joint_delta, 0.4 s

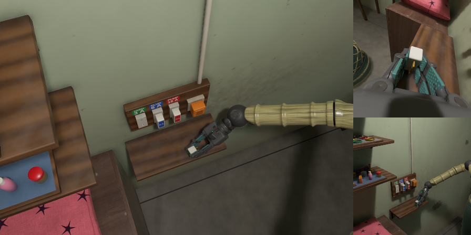R joints 117 60 42 107 -15 -38 89, 712 -218 34, 10 83 -56, 99 -12 0, 25. Torso joints 555. Base. Camera 427 83 1177, 35 -26 -90, -60 -80 0

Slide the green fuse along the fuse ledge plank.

R502497496500498501504525 B500500500
